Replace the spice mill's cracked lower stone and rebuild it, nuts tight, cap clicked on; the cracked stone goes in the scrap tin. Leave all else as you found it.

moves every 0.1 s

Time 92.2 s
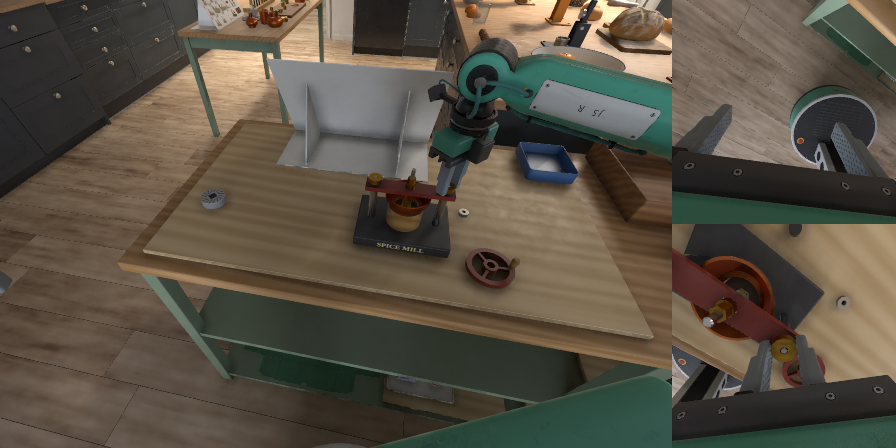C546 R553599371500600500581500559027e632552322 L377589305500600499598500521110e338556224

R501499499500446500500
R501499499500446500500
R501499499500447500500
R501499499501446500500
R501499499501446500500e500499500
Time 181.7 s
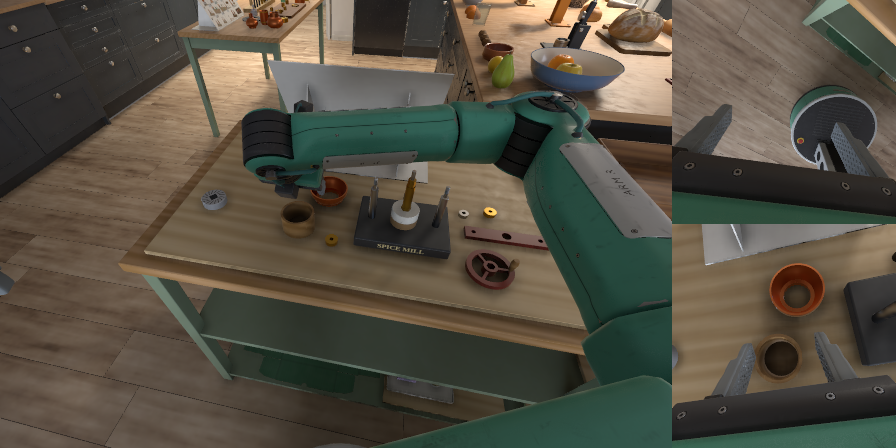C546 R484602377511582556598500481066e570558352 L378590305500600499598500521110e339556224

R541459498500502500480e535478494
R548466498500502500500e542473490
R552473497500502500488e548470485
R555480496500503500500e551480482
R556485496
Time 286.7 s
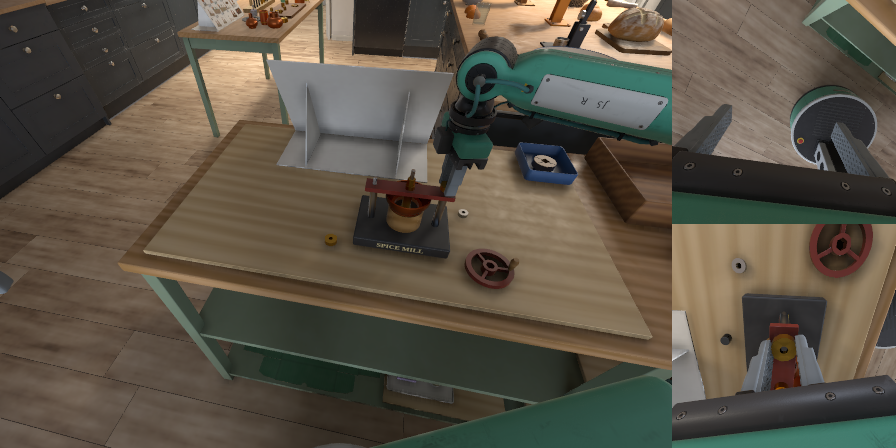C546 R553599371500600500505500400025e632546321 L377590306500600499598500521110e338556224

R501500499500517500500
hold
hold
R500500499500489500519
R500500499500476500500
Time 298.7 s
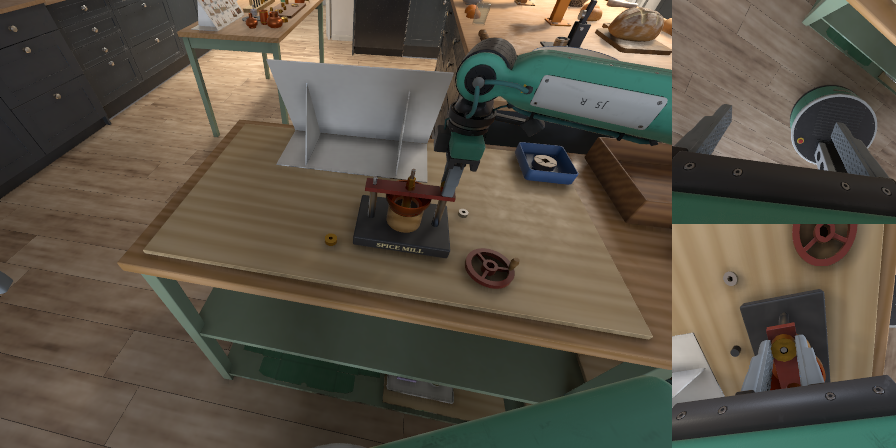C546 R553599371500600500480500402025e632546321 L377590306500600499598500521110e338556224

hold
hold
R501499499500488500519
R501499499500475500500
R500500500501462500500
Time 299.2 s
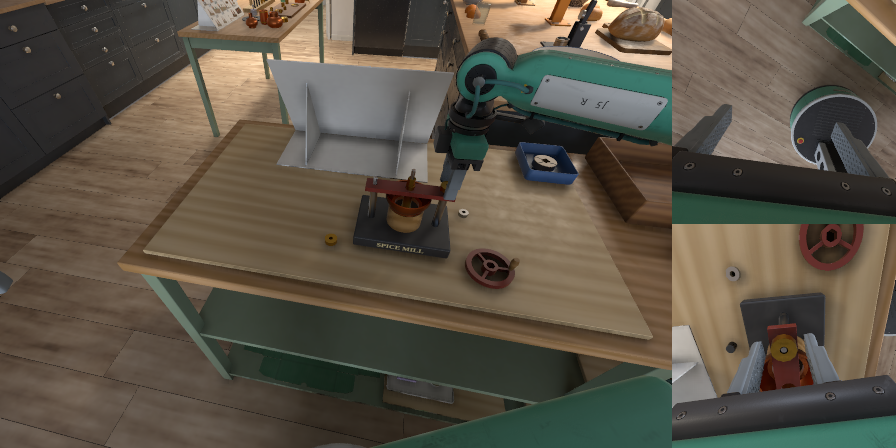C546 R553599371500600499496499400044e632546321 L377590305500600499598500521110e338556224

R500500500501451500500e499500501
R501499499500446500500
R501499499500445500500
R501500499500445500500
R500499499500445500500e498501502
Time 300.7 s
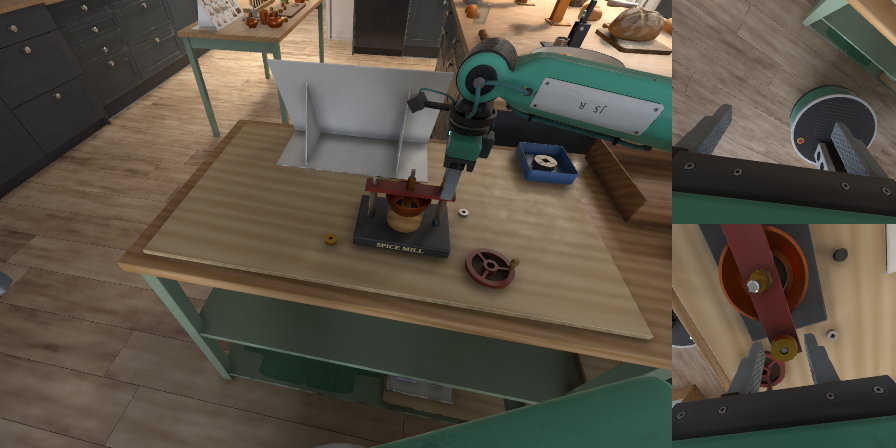C546 R553599371500600500530500595044e632550322 L377590306500600499598500521110e338556224

R501500499500445500500e499500501
R500500499500445500500
R500499499500445500500
R501499499500445500500
R501499500500445500500e499500501
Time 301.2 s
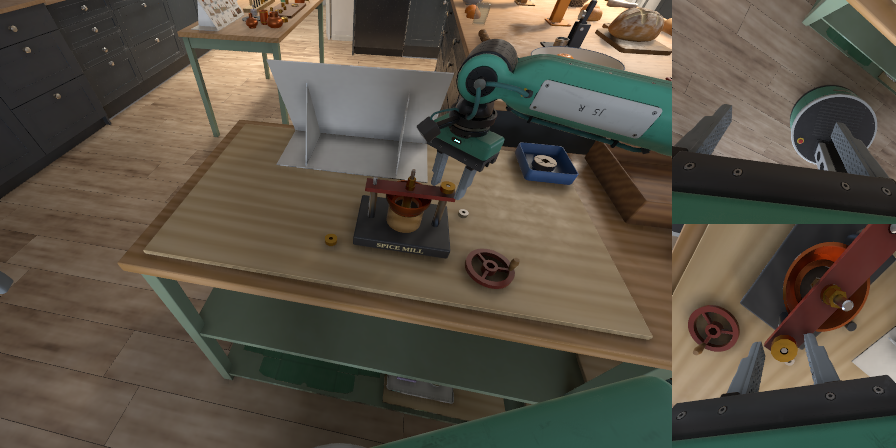C546 R553599371500600500436500577044e632551322 L377590306500600499598500521110e338556224

R500499499500445499500
R500499499500444499500
R500499499500446500500
R501500499500456500500
R501500499500470500460e499500501
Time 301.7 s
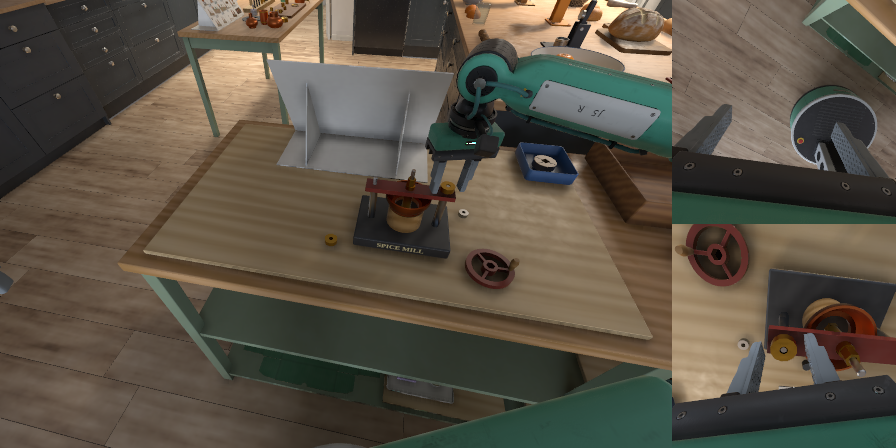C546 R553599371500600500401500489044e632552322 L377590306500600499598500521110e338556224

R501499499500494500460
R500499499500518500469
R500499499500537500500
R500499499500549500500e499497501
R500499499500554500500
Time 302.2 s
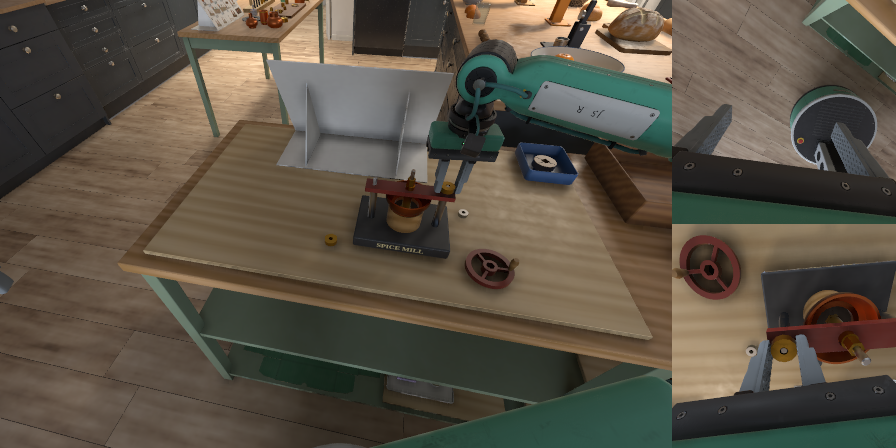C546 R553600371500600500402500518027e632551322 L377590305500600499598500521110e338556224

R501499499500556500500
R501499499500555500500e498496501
R501499499500555500500
R500499499500555500500
R500499499501556500500
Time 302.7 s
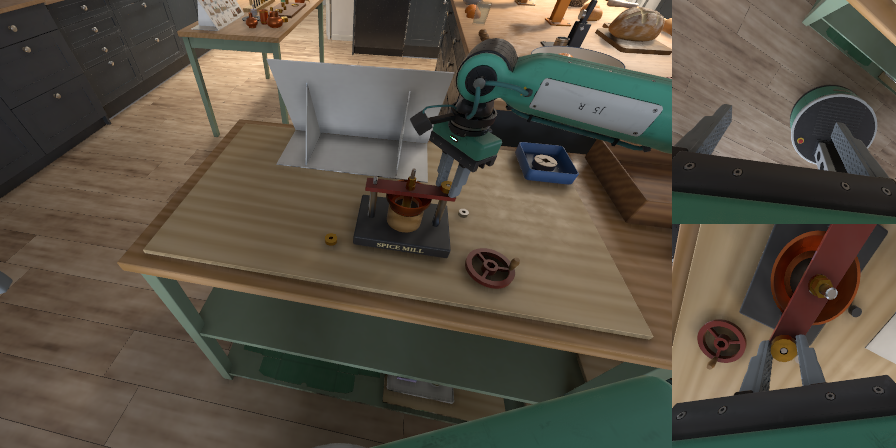C546 R553599371500600500463500593027e632550322 L377589305500600499598500521110e338556224

R500499499501556500500
R500499499501555500500e500497500
R500499499501555500500
R501499499501555500500
R501499499501555500500e498497501
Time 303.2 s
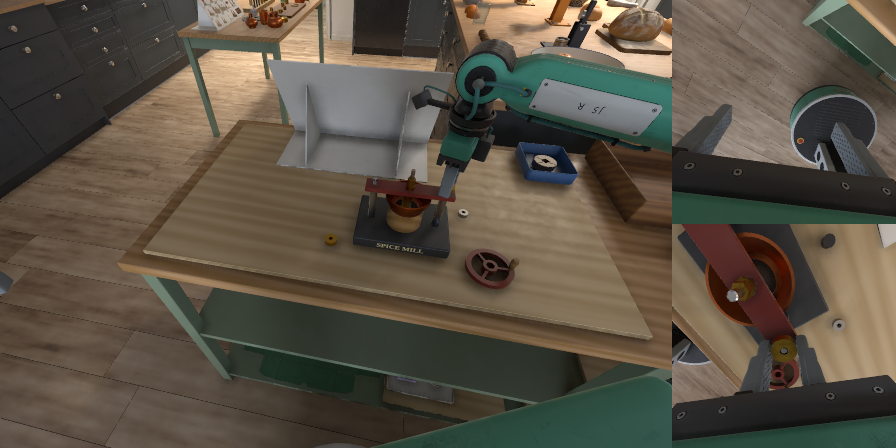C546 R553600371500600499550500586027e632550322 L377590305500600499598500521110e338556224

R500499499501556500500
R500499499501556500500
R500499499501555500500e500497500
R500499499501555500500
R500499499500555500500
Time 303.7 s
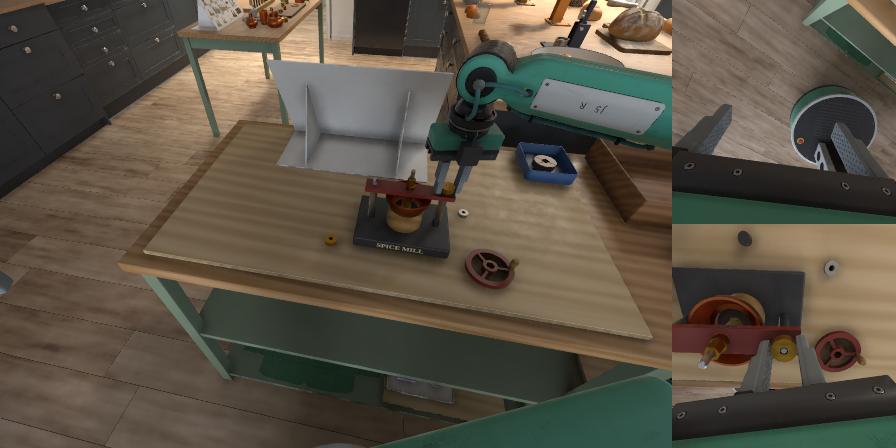C546 R553600371500600500600500493027e632548321 L377590306500600499598500521110e338556224

R500499499500556500500
R500498499500555500500e498496501
R500498499500555500500
R500498499500555500500
R500498499500556500500e499497501
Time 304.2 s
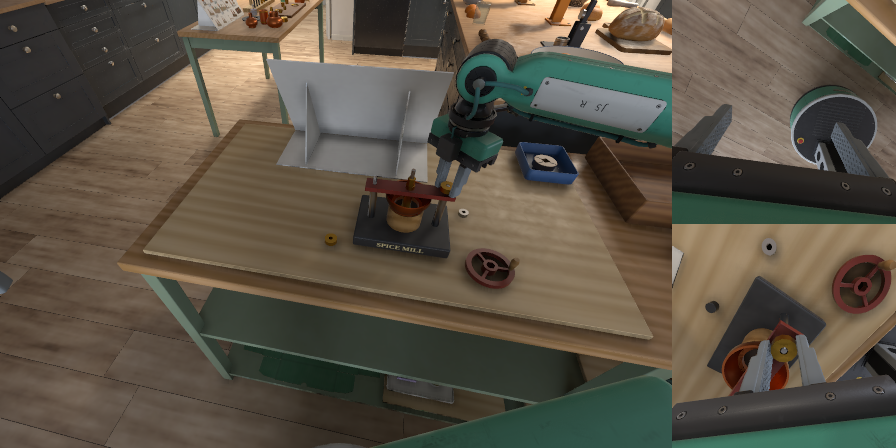C546 R553600371500600500547500412027e632547321 L377590305500600499598500521110e338556224

R500498499500554500500
R500498499500544500500
R500498499500532500500
R500498499501517500500
R500498499501506500500
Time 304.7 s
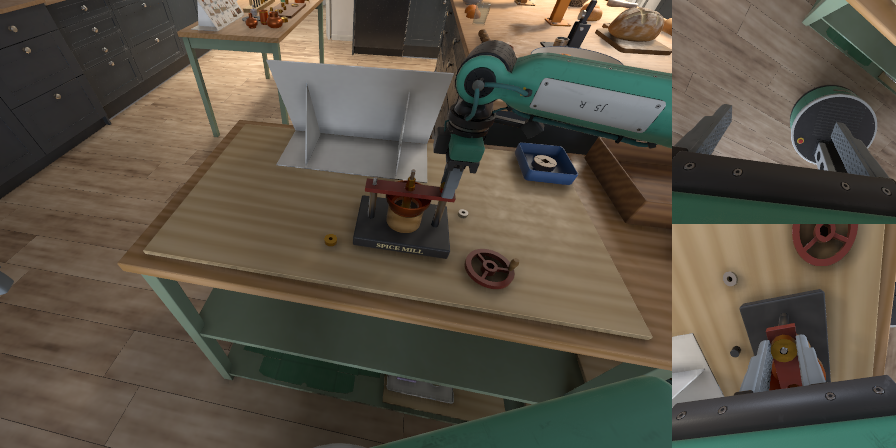C546 R553600370500600500480500402027e632547321 L377590305500600499598500521110e338556224

hold
hold
hold
R500498499500489500517
R500498499500475500500e500498500
R500498499500460500500
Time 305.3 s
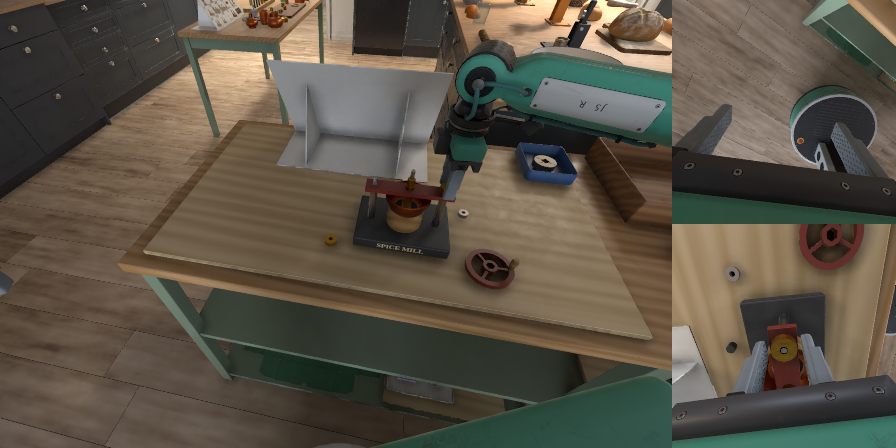C546 R553600371500600500496500400044e632546321 L377590305500600499598500521110e338556224

R501499499500450500500
R501500500500445500500
R501500500500444500500e499500501
R501500499500443500500
R500499499500443500500
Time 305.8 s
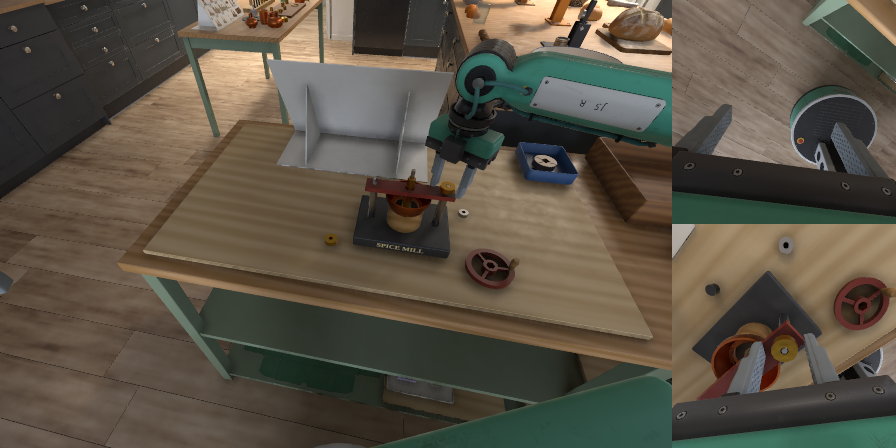C546 R553599371500600500574499433044e632547321 L377590305500600499598500521110e338556224

R500499499500443500500
R500500499500443500500e498501502
R501499499500443500500
R501499499500444500500
R501499499500444500500
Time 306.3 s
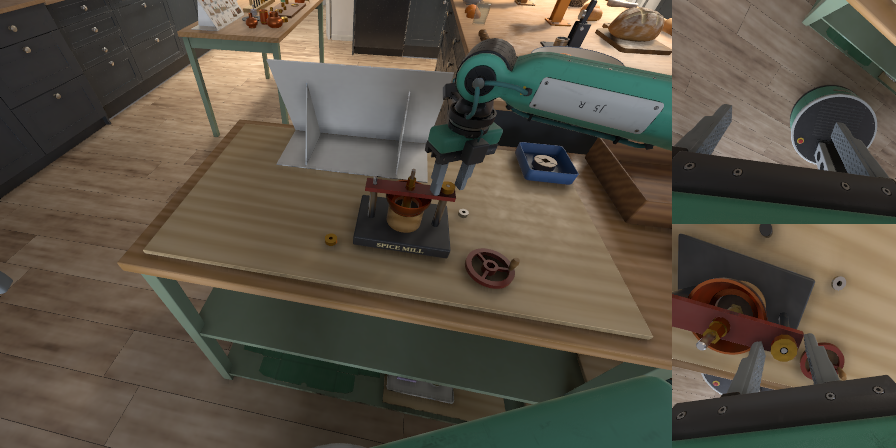C546 R553599371501600500592499540044e632548322 L377590306500600499598500521110e338556224

R500500499500444500500e499500501
R500499499500443500500
R500499499500443500500
R501500499500443500500
R501499499500443500500e499501501
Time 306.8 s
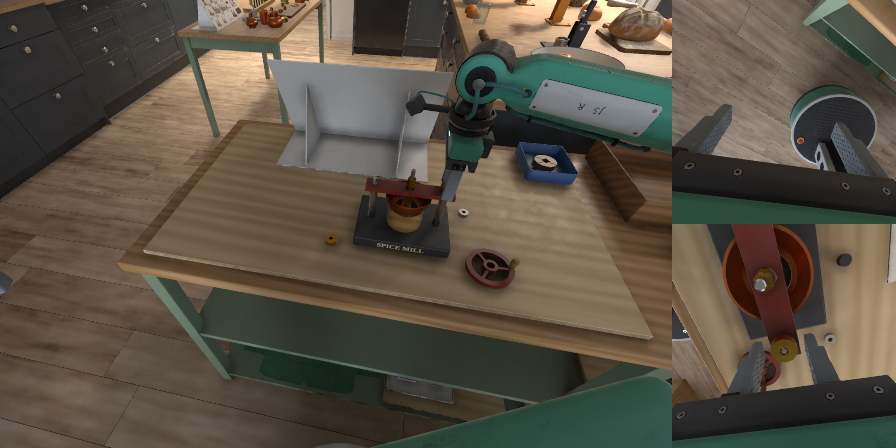C546 R553599371500600500513500599044e632550322 L377590306500600499598500521110e338556224

R501499499500444500500
R500499499499444500500
R500500499499444500500
R500500499500443500500e499499501
R501499499501443500500
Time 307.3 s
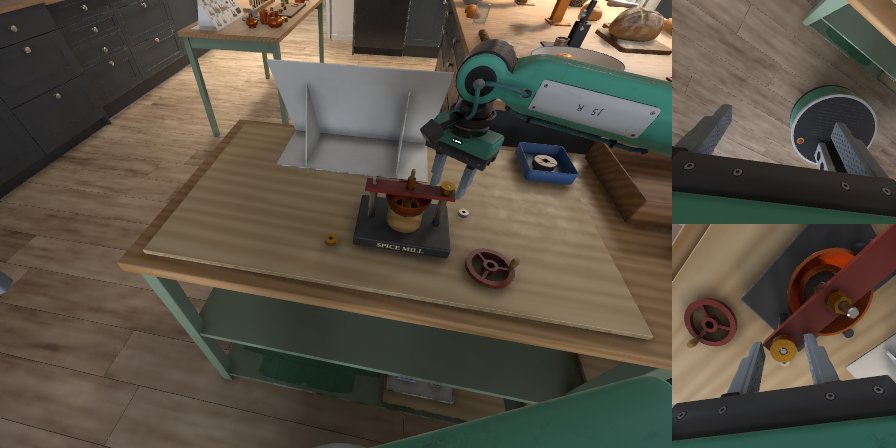C546 R553600371500600500421500562044e632551322 L377590306500600499598500521110e338556224

R501498499500443500500
R501499499500444500500
R500499500500446500500
R500500499500455499500e498499502
R500499499500469499460
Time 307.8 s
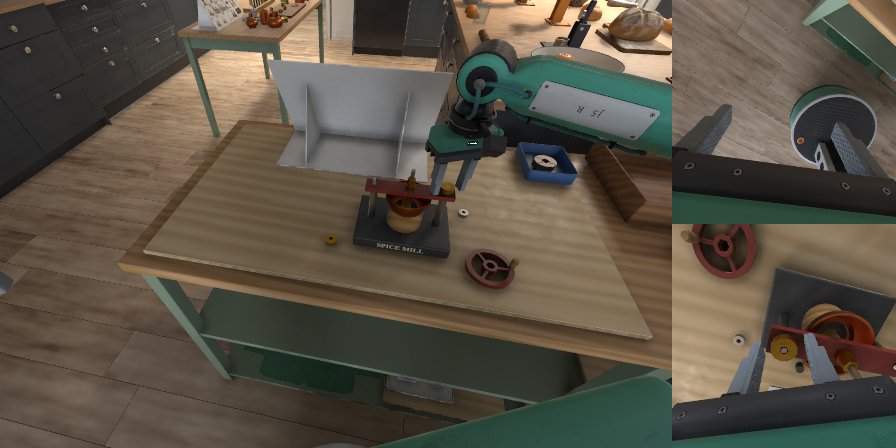C546 R553600371500600500405500470044e632552322 L377590305500600499598500521110e338556224

R500499499500492500460
R501500499500515500460
R501500499500535500473
R501500499500547500500
R501500499500552500500e500497500
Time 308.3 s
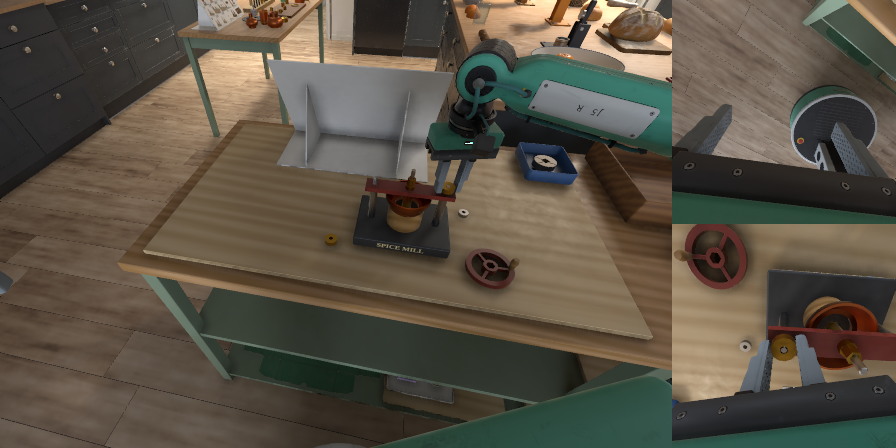C546 R553599371501600500400501502026e632551322 L377590306500600499598500521110e338556224

R500500499501553500500
R500500499501553500500
R500500499500552501500
R500500499500552501500e500499500
R500500499501552501500
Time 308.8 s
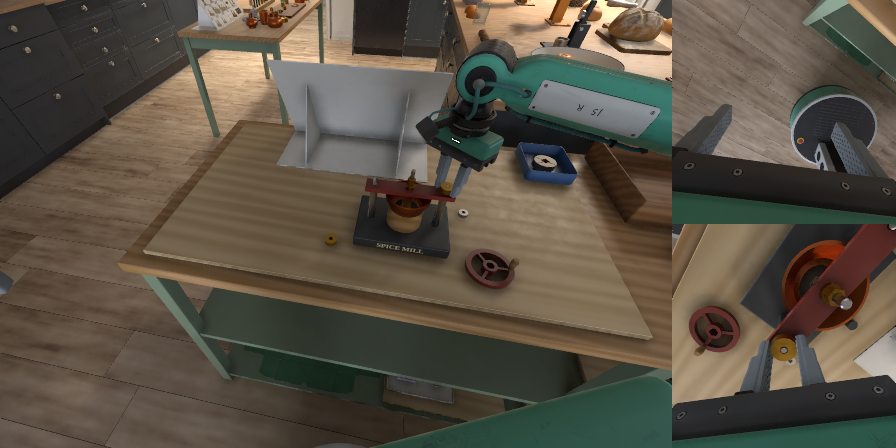C546 R553600371500600500445501583026e632551322 L377590306500600499598500521110e338556224

R500500499501553500500
R500500499500553500500e500497500
R500500499500552500500
R500500499500552500500
R500500499500553500500
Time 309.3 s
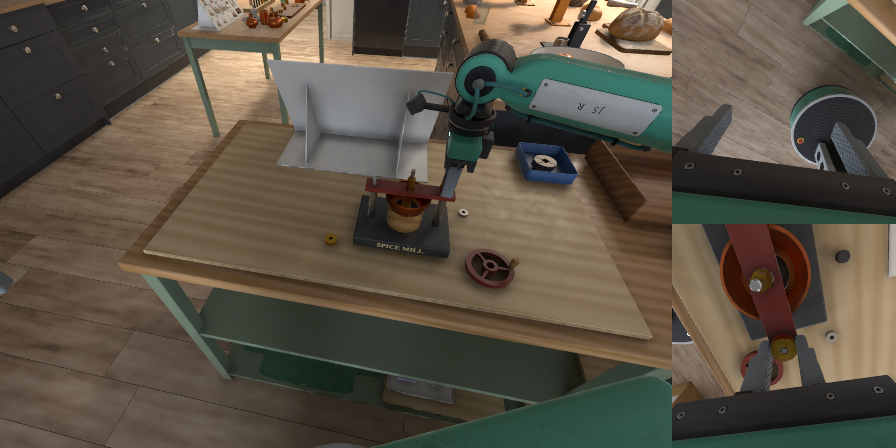C546 R553600371501600500536500593026e632549322 L377590306500600499598500521110e338556224

R501499499501553501500e499497500
R501499499501552500500
R501499499501551500500
R501499499500546500500
R500499499500540500500e499497501
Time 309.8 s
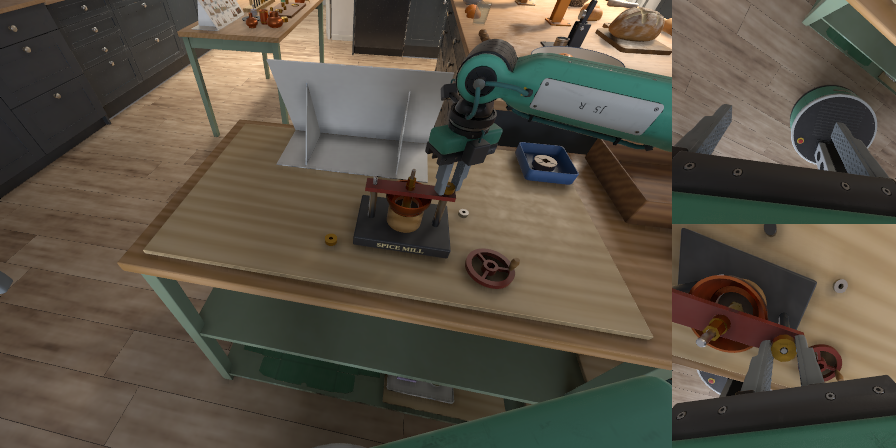C546 R553600371500600500596500527025e632549321 L377590305500600499598500521110e338556224

R500499499500532500500
R500499499500526500500
R500499499501524500500
R500499499501523500500
R500499499500523500500
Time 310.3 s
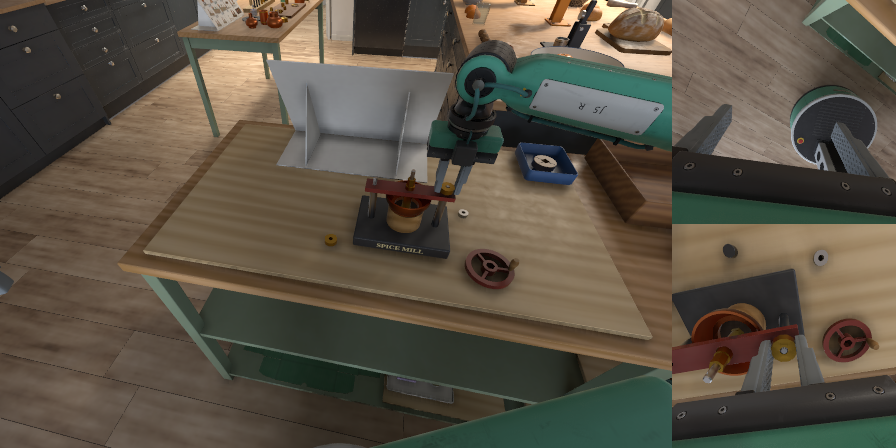C546 R553600371500600500597500477025e632548321 L377590305500600499598500521110e338556224

R500499499500523500500
R500499499500522500500
R500499499500522500500e498496501
R500499499500523500500
R500499499500523500500
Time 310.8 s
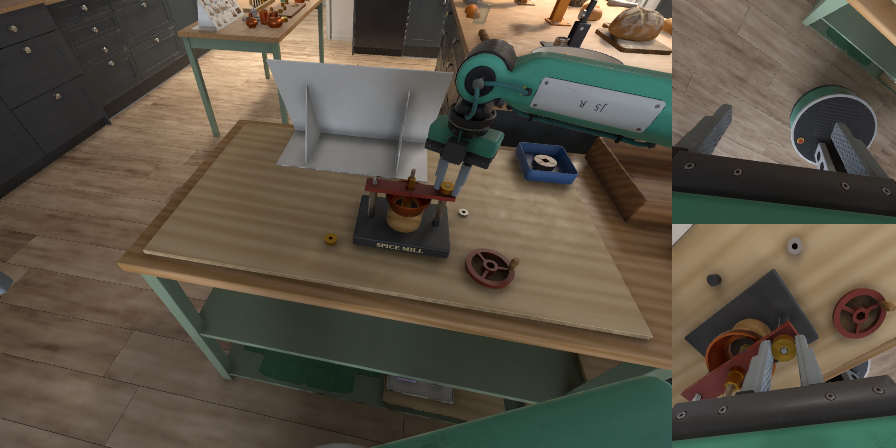C546 R553599371500600500580499440025e632547321 L377590305500600499598500521110e338556224

R500499499501523500500
R500499499501523500500
R500499499500522500500
R500499499500522500500
R500499499500523500500
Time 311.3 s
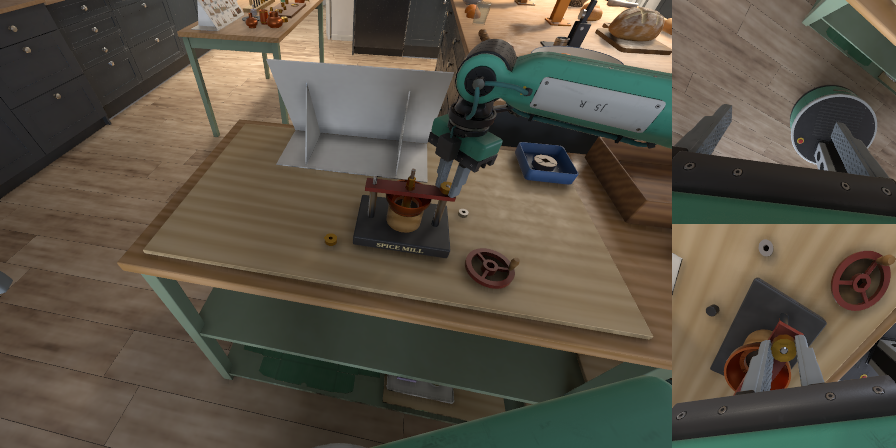C546 R553599371501600500549499413025e632547321 L377589306500600499598500521110e338556224

R500499499500522500500e500497500
R500499499501517500500
R500499499500492500500
hold
hold
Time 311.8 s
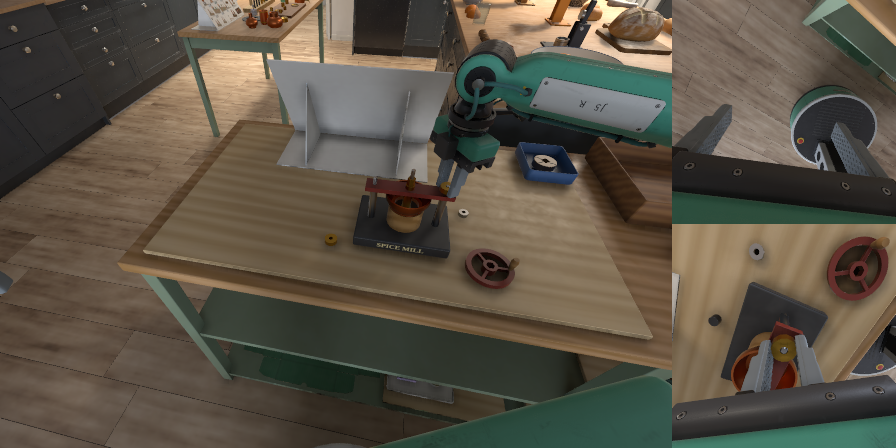C546 R553600371501600500539500408025e632547321 L377590306500600499598500521110e338556224

R500499499500499500500
hold
R500499499500502500500
R500499499500508500500
R500499499500513500500
R500499499500515500500
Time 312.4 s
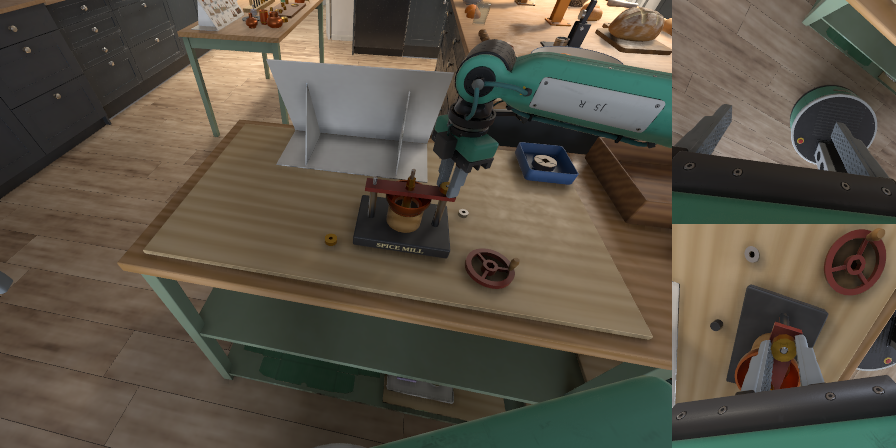C546 R553600371501600500530499405025e632547321 L377590306500600499598500521110e338556224

R500499499500512500500
hold
hold
R501499499500502500515
hold
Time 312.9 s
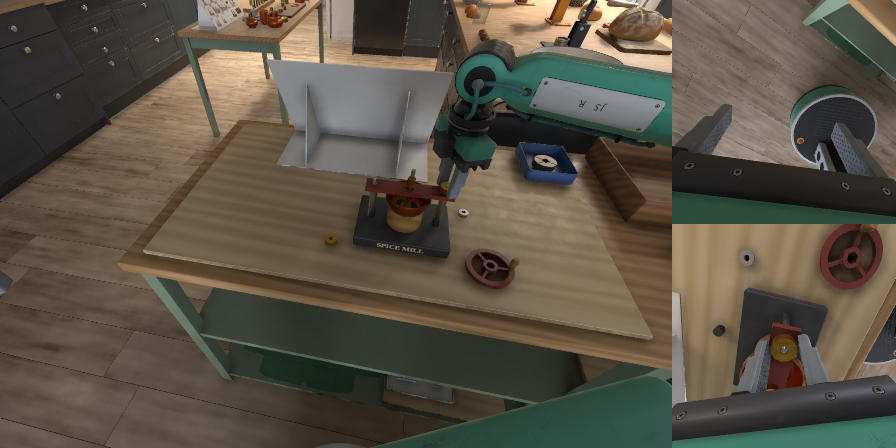C546 R553600371501600500523499403040e632547321 L377590305500600499598500521110e338556224

hold
hold
hold
hold
R500493499
R499485499500497500500
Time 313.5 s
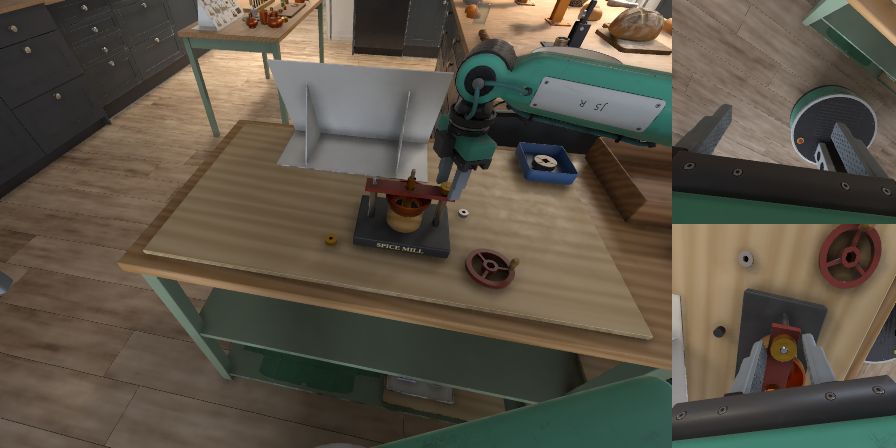C546 R553599370501600499522499402040e632547321 L377590305500600499598500521110e338556224

R494472498500488500500
R487464497500477500500
R472466496500466501500
R460474494500458501500
R455487493500455500500e468489524
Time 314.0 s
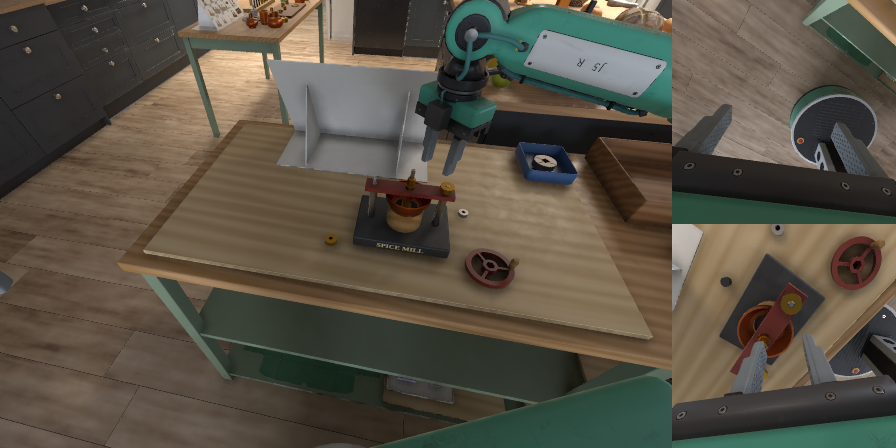C546 R545585370500600500557500418040e624541327 L377590306500600499598501521110e338556224

R455498493500454500500
R457505494500454500500
R461510494500454500500
R464515494500454501500
R465519495500454501500
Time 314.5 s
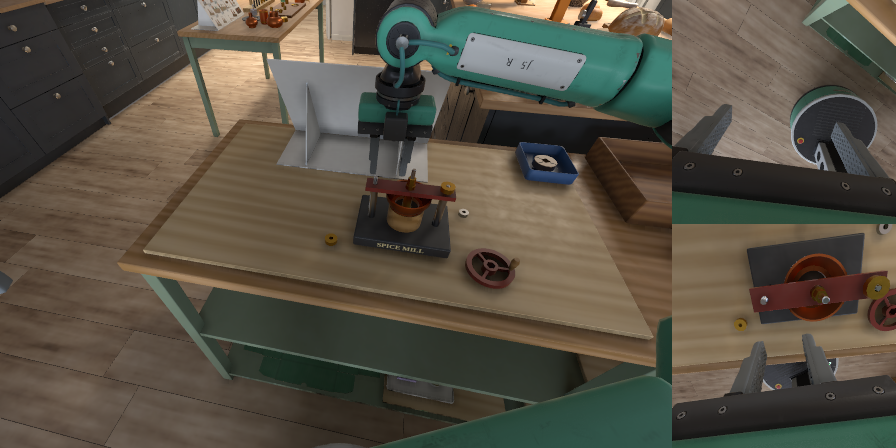C546 R520587366501600500600499497040e608541338 L377590305500600499598500521110e339556224

R466522495500454501500e472509516
R468525495500454500500
R471529495500454500500
R473534496500454501500
R476539497500456501500
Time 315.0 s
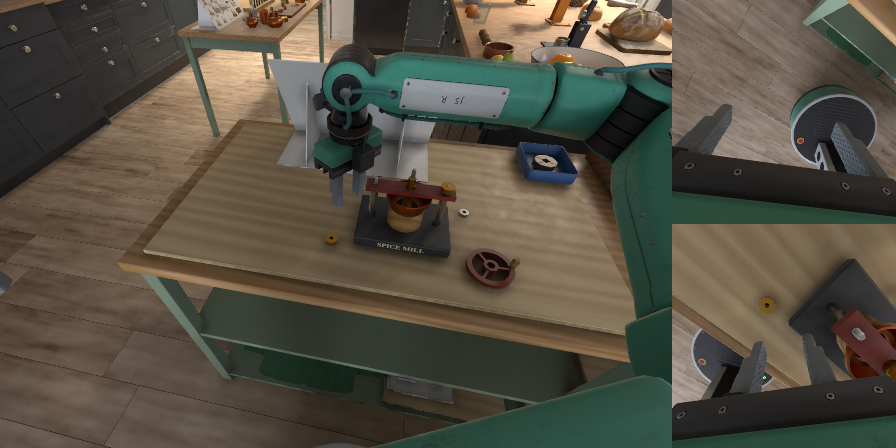C546 R503602364501600499569500573040e594549346 L378590305500600499598500521110e339556224

R480542497501458501500
R487539497501466501500
R494533498500476500500
R498524499500485500500
R500515499500491501500
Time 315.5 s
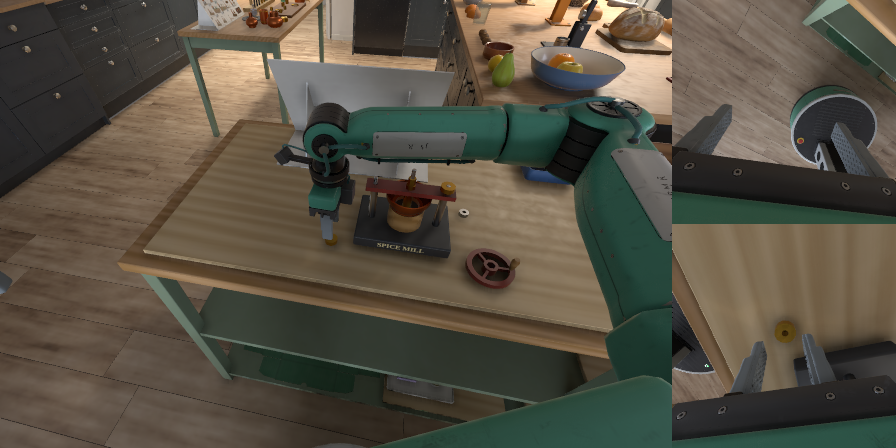C546 R497621363501600500520500598040e588559349 L378589305500600499598500521110e339556224

R501506499
hold
hold
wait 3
R502498500
hold
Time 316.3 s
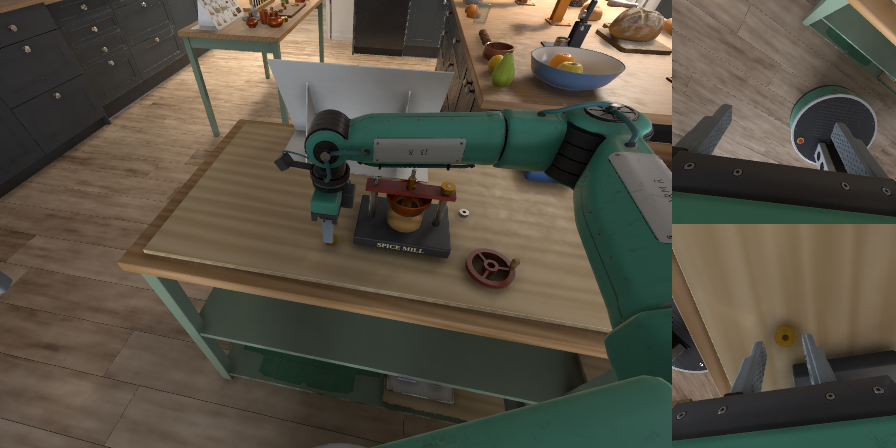C546 R497622363500600500517500599040e589560348 L378590305500600499598500521110e339556224

hold
R501500499
hold
R501502499
R501505499e497499501
R501510500
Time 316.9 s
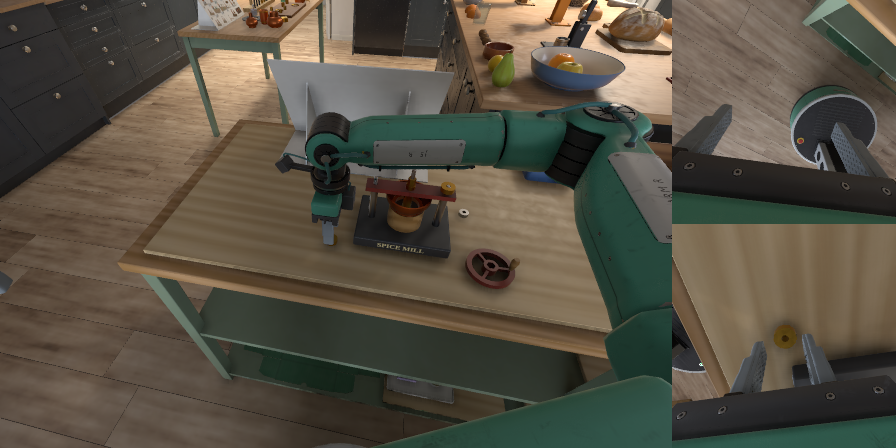C546 R497624363500600500517500599040e589560348 L378590305500600499598500521110e339556224

R500514500
R501516500
R501511500
R501506499501500499500
hold
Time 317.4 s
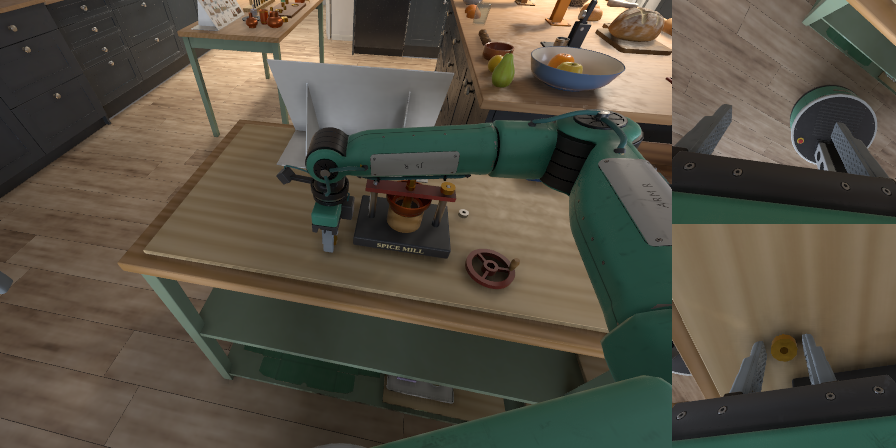C546 R497630363501600500517500599040e588563349 L378590305500600499598500521110e339556224

hold
hold
R501499500500500501460
hold
hold
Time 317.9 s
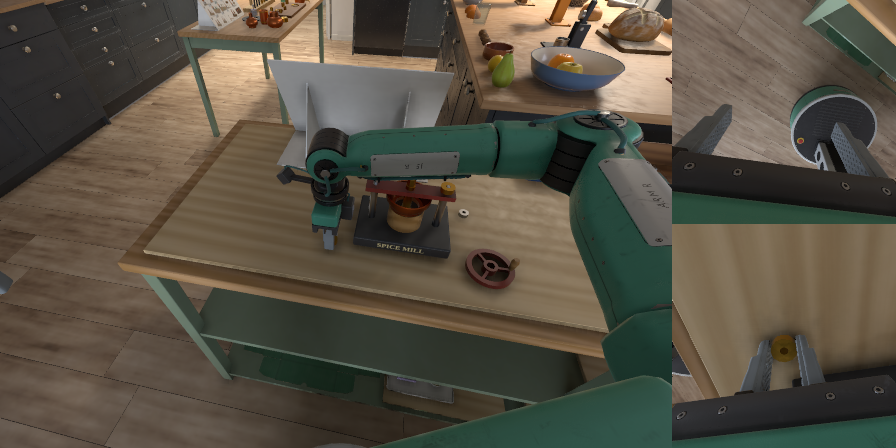C546 R497630363500600500517500599026e588563349 L378590305500600499598500521110e339556224

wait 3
R501493499500498500500
R501486499500494500500
R503477500500482500500
R506471502500470500500
R508468503500462500500
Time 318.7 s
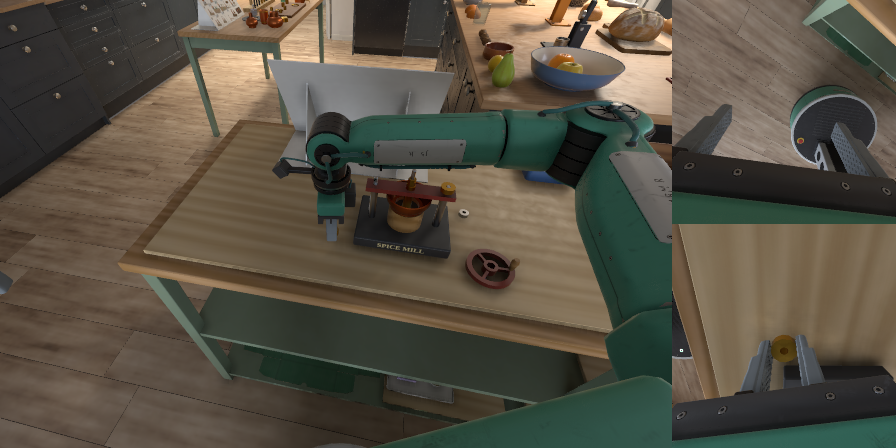C546 R498622364500600500492500600026e589559348 L378590305500600499598500521110e339556224

R509469504500457500500
R510472504500455499500
R511474505500455499500
R512475506499454500500
R513477506499454500500e509490496
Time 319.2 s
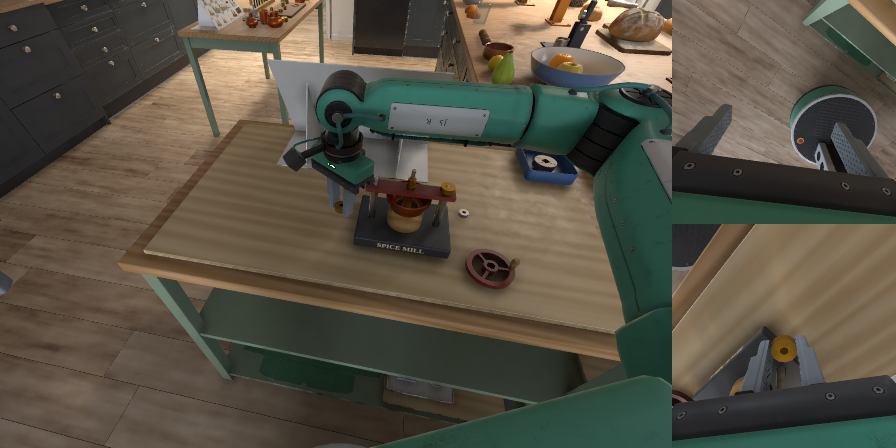C546 R503607367500600500422500563026e594553347 L378590305500600499598500521110e339556224

R513478506500455500500
R514478507500455500500
R515478507500455500500
R516478508500455500500
R517478509500455499500
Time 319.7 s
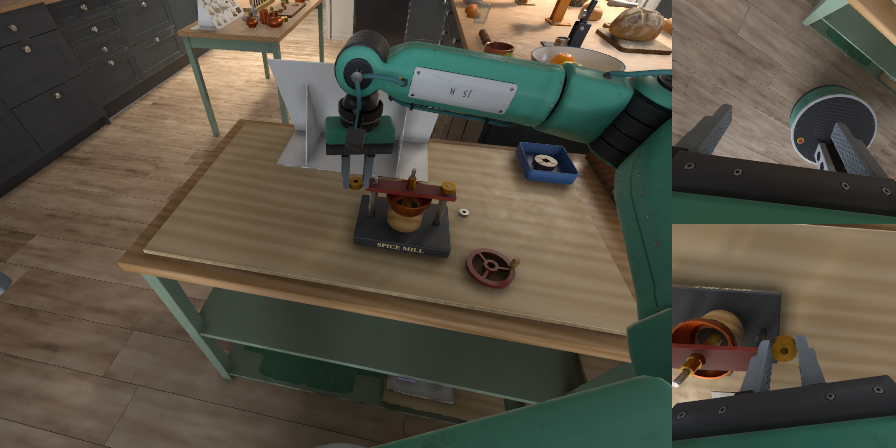C546 R509596371500600500401500486026e599549344 L377589305500600499598500521110e339556224

R518478509500458499500
R518480509500464500500e509492495
R517483508500471500500
R514489506500480500500
R509495504500488500500
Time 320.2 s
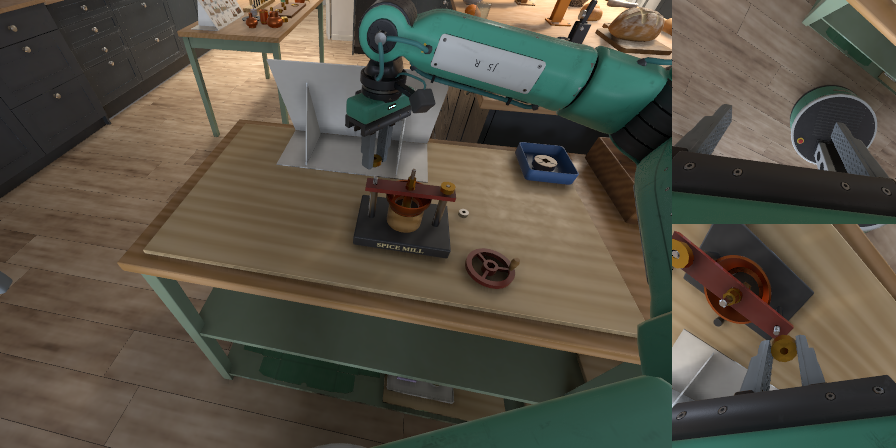C546 R518587376500600500426500432026e603546342 L377590305500600499598500521110e338556224

R505498503
hold
R501499499501500500500
hold
R501499499500500500500
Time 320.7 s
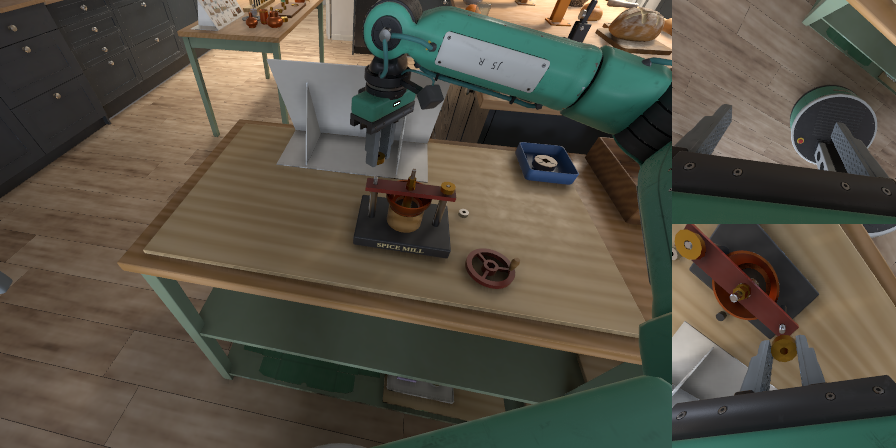C546 R519586376500600501430501429026e604546342 L377590305500600499598500521110e339556224

R501500499
R502504500
R502510500
R502516500
R501520500
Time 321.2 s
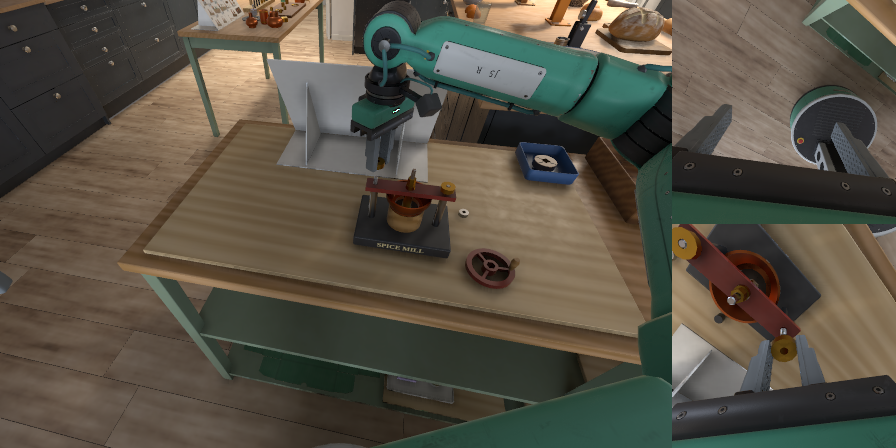C546 R519591377501600500429500429026e604549342 L377590305500600499598500521110e339556224

R501518500
R501514499
R501509499
R501507499500502500500
R501504499500511500500
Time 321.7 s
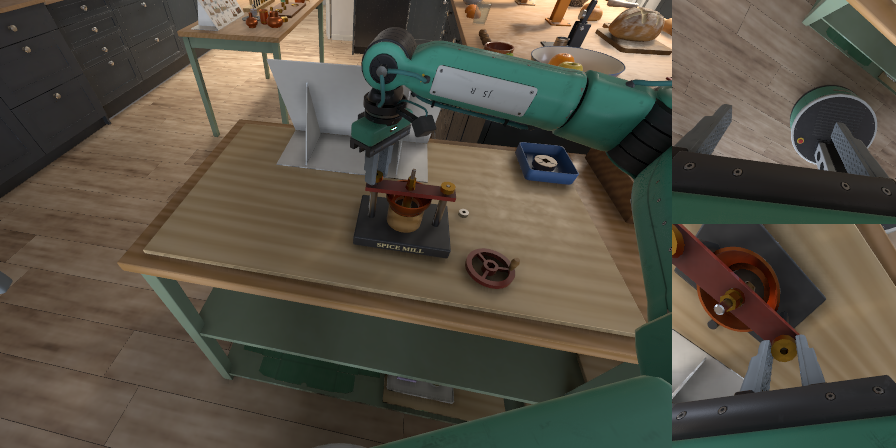C546 R519598377501600500429500430026e605552342 L377590305500600499598500521110e339556224

R501501499500522500500
R501500499501536500500
R501500499501547500500e499496500
R501500499500553500500
R501500499500554500500
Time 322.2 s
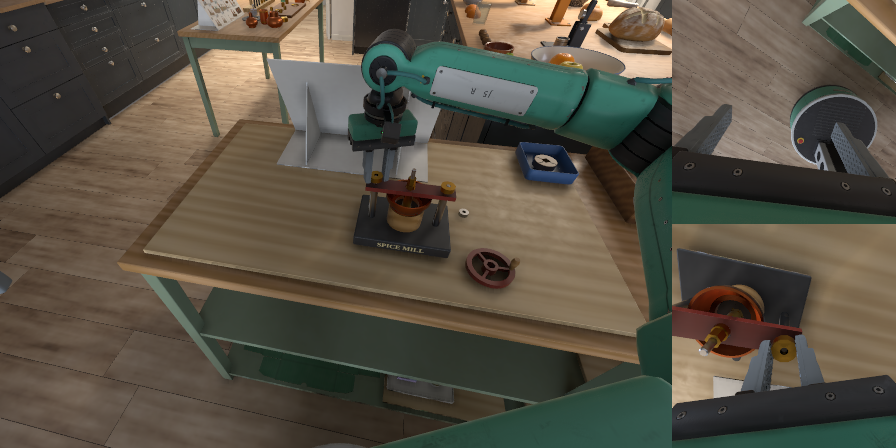C546 R519598377500600500402501481025e605551342 L377589305500600499598500521110e339556224

R501500500500554500500
R501500500501553500500
R501500499501554500500e499495500
R502500499501554501500
R502500499500554501500
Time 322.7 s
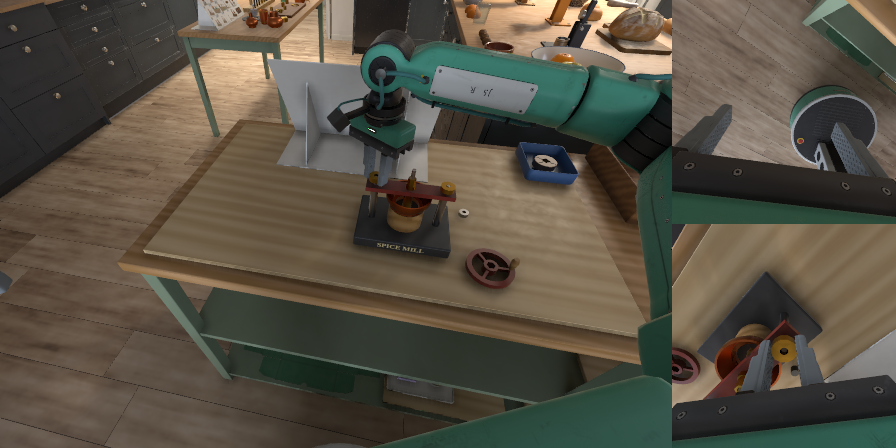C546 R519598377500600500437500578025e605549341 L378590305500600499598500521110e339556224

R502500499500554500500
R502500499500554500500
R502500499500553500500e499496500
R502500499500554500500
R502500499501554500500
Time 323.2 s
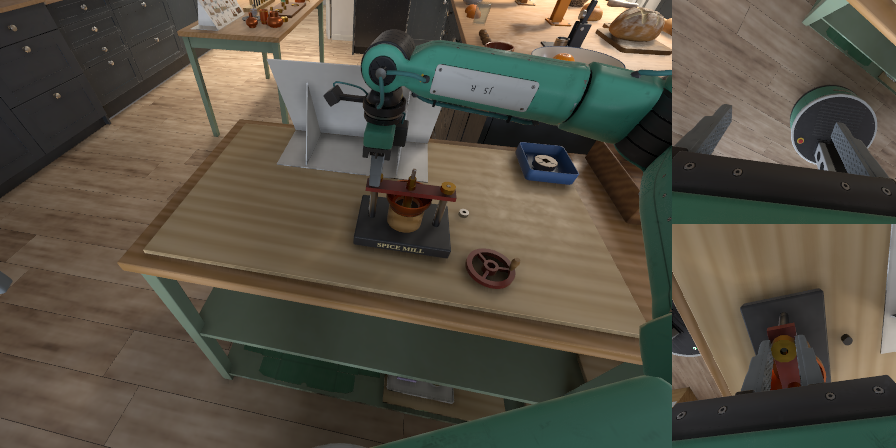C546 R519598377500600500530500596025e605548341 L378590305500600499598500521110e339556224

R502500498501554500500
R502500498500554500500e499496500
R502500498500554500500
R502500498500553500500
R502500498500553500500
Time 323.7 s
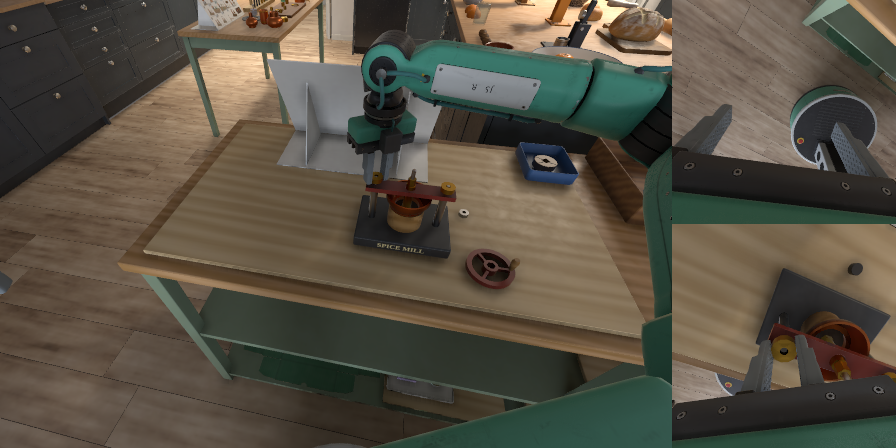C546 R519599377500600500596500529025e605547341 L378590305500600499598500521110e339556224

R501500498500554500500e498494500
R501500498500554500500
R501500498500553500500
R501500498500553500500
R501500498500554500500
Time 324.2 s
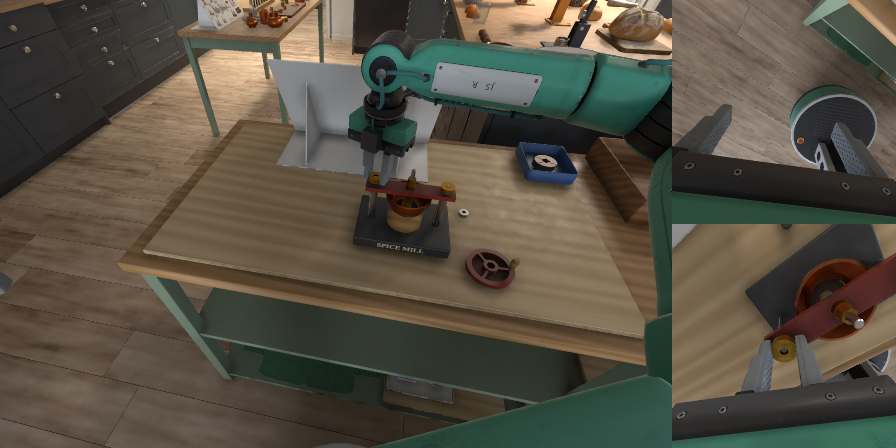C546 R519599377500600500577500436025e605544341 L377590305500600499598500521110e339556224

R501500498501554500500
R500500498501552500500e498495500
R500500498500543500500
R500500498500531501500
R500500498500517501500
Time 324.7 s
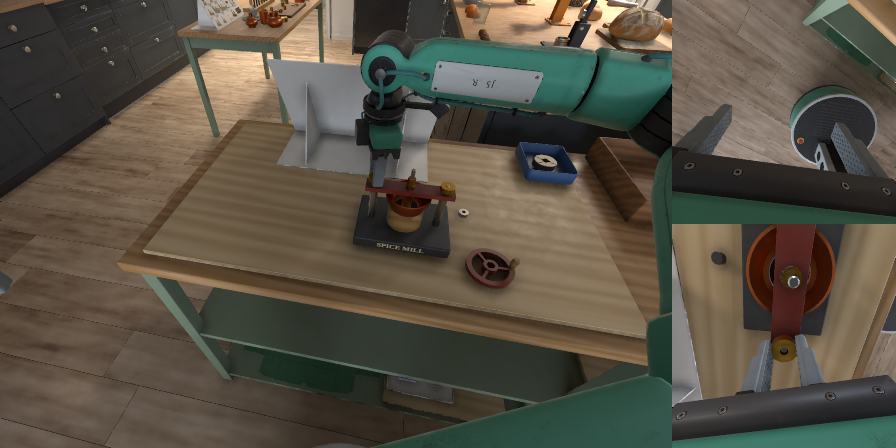C546 R519599377501600500505500400025e605542340 L377589305500600499598500521110e338556224

hold
hold
hold
R501499499500500500500
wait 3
R500499499500488500519
